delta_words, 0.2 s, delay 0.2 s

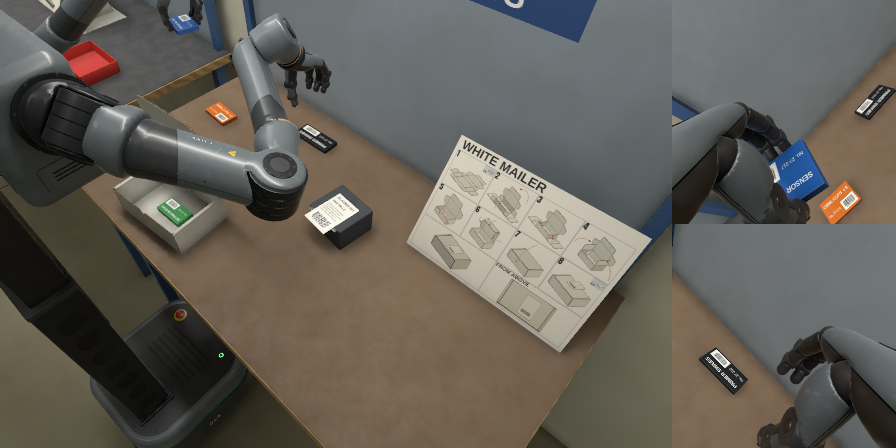R -81 673 949, 0 100 -1, 53 1 85, 59, tips 17 9 123, 27 84 125, 6 85 124, -16 84 121. L -398 606 1163, 0 100 0, -84 0 -54, 53, tips 17 -11 123, 27 -80 124, 6 -81 125, -16 -81 121. Base. Camera 1811, 0 78 63, 100 0 0

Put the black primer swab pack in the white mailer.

R right 5 down 76 away 65 tipaway 1 cw 5 open 8t500495500i500504500m500504500r500504500 L left 1 up 1 near 1 tipaway 0 close 15t501489499i500505500m500504500r500500500 B500500500
